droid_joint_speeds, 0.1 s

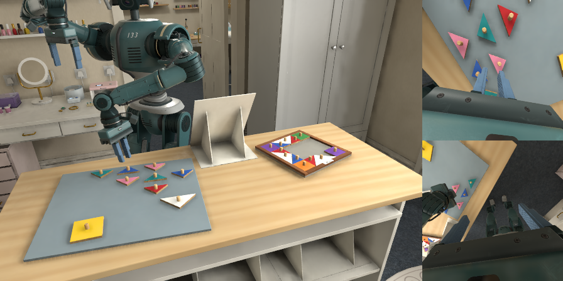R joints 118 10 -91 83 -63 97 -105, 416 18 405, 0 0 -100, 0 -100 0, 110. L joints 86 48 -105 101 -102 82 150, 449 259 102, -2 18 -98, 100 6 -1, 24. Torso joints 483. Base. Camera 1074 1006 613, -76 -47 -45, -51 86 -4

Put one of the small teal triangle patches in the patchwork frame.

[-0.01, 0.00, 0.00, 0.01, 0.00, -0.01, 0.00, 0.00, -0.16, -0.81, -0.04, -0.58, 0.00, 0.02, 0.23, 0.79, 0.004, 0.000, 0.000, 0.00]
